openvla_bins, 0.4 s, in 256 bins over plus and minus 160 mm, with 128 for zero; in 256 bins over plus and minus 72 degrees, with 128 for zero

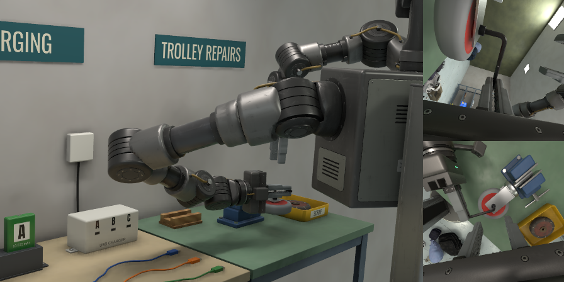R 188 47 1655, -6 99 15, -34 -17 93, 40. L 204 136 1596, 93 0 38, 3 -100 -7, 6. Base. Camera 1352, 6 -99 -15

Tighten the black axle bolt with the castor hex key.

128 128 128 128 128 128 93 129 133 127 134 128 131 1 128 128 128
